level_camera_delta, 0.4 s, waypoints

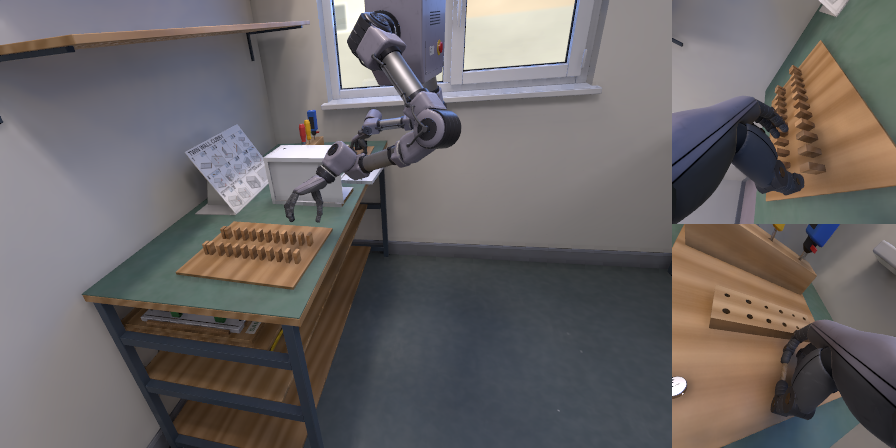R 58 605 1878, 0 100 0, -62 0 78, 14, tips 15 25 108, 23 65 110, 5 44 68, -12 41 61, -27 39 55. L -155 518 1034, -14 92 -37, 99 13 -5, 65, tips 15 -6 124, 24 -87 125, 5 -87 125, -14 -86 122, -36 -87 109. Base. Camera 1417, -5 47 88, 99 11 0

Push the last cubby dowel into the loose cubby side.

R500502501500500500504t500496500i500503500m500500500r500500500l500500500 L500500499499500499499t500500500i500500500m500500500r500500500l499500499 B500500500
